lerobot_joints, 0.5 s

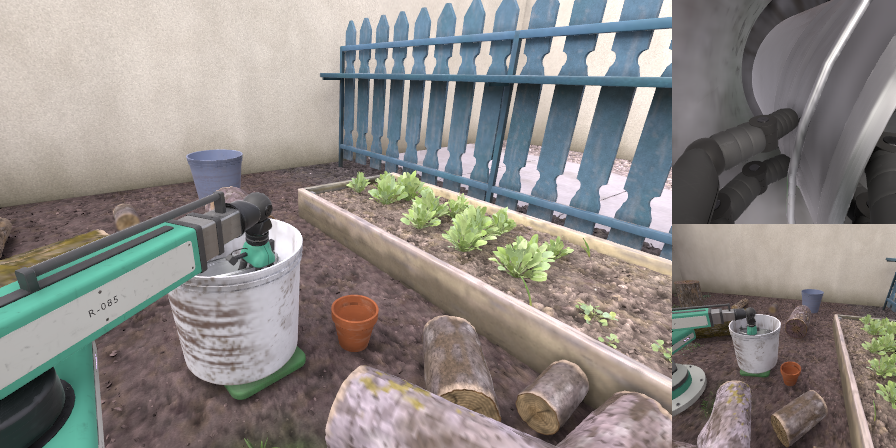R joints -33 41 54 6 -88 -72, 527 337 294, -2 10 -99, -25 96 10, 0, tips 18 2 143, 18 17 145, -18 14 144, -18 -1 143. Torso joints 209. Camera 222 -512 849, 51 77 -38, 84 -55 1
{"j1.pos": -32.9, "j2.pos": 40.7, "j3.pos": 53.9, "j4.pos": 5.6, "j5.pos": -88.0, "j6.pos": -72.0, "grip.pos": 0, "thumb_x.pos": 18.5, "thumb_y.pos": 2.2, "thumb_z.pos": 143.3, "index_x.pos": 18.4, "index_y.pos": 16.8, "index_z.pos": 144.6, "middle_x.pos": -18.4, "middle_y.pos": 13.7, "middle_z.pos": 144.1, "ring_x.pos": -18.4, "ring_y.pos": -1.4, "ring_z.pos": 143.2, "t1.pos": 208.8}

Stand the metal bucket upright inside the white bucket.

{"j1.pos": -32.3, "j2.pos": 39.4, "j3.pos": 52.6, "j4.pos": 7.0, "j5.pos": -87.3, "j6.pos": -72.6, "grip.pos": 0, "thumb_x.pos": 17.2, "thumb_y.pos": 19.4, "thumb_z.pos": 132.5, "index_x.pos": 19.4, "index_y.pos": -10.0, "index_z.pos": 131.8, "middle_x.pos": -17.4, "middle_y.pos": -15.4, "middle_z.pos": 126.1, "ring_x.pos": -17.4, "ring_y.pos": 28.7, "ring_z.pos": 120.9, "t1.pos": 160.5}
